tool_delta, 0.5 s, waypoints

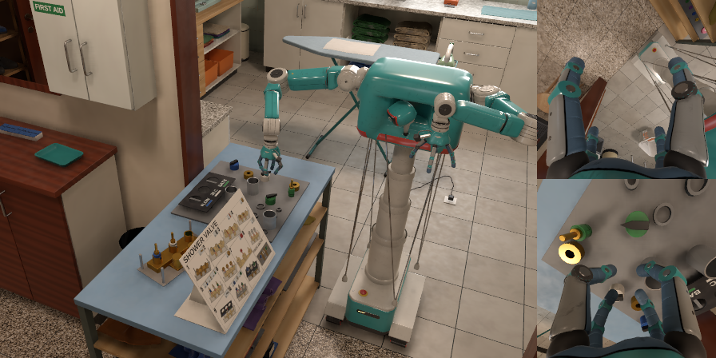R 33 1219 1903, -1 100 0, -93 -1 38, 39, tips 0 -26 123, 26 0 123, 0 26 123, -26 0 123. L 604 957 1585, 0 100 0, -92 0 40, 126, tips 0 73 123, 73 0 123, 0 -73 123, -73 0 123. Base. Camera 1348, 1 55 83, 100 -2 0

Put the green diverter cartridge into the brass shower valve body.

R475404507501500500501t500500500i500500500m500500500r500500500 L500500500 B500500500
